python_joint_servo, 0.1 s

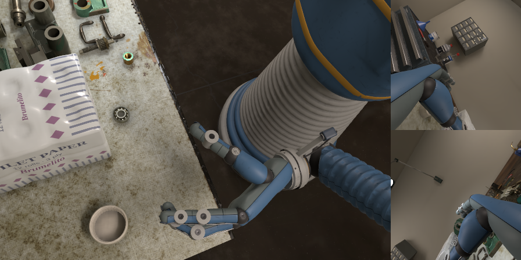R joints 103 62 1 107 -85 92 73, 549 -438 226, 49 86 15, 84 -51 21, 154, tips 26 -17 196, 37 167 199, 7 168 200, -22 168 194. L joints 93 45 34 121 -39 91 50, 689 254 254, 77 -63 10, -63 -77 1, 148, tips 26 17 196, 34 -167 198, 7 -146 199, -22 -156 195. Torso joints 328. Camera 802 394 909, -23 -31 -92, -92 37 11
right.servo_j([1.804, 1.083, 0.025, 1.865, -1.480, 1.607, 1.282])
right.gripper.move(0.154)
right.move_thumb(0.026, -0.017, 0.196)
right.move_index(0.037, 0.167, 0.199)
right.move_middle(0.007, 0.168, 0.200)
right.move_ring(-0.022, 0.168, 0.194)
left.servo_j([1.627, 0.790, 0.586, 2.119, -0.679, 1.596, 0.866])
left.gripper.move(0.148)
left.move_thumb(0.026, 0.017, 0.196)
left.move_index(0.034, -0.167, 0.198)
left.move_middle(0.007, -0.146, 0.199)
left.move_ring(-0.022, -0.156, 0.195)
torso.move(0.328)

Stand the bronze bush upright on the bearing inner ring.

right.servo_j([1.805, 1.083, 0.025, 1.863, -1.480, 1.607, 1.284])
left.servo_j([1.627, 0.789, 0.587, 2.119, -0.677, 1.596, 0.865])
left.gripper.move(0.112)
left.move_index(0.027, -0.167, 0.197)
left.move_middle(0.010, -0.072, 0.133)
left.move_ring(-0.019, -0.068, 0.130)
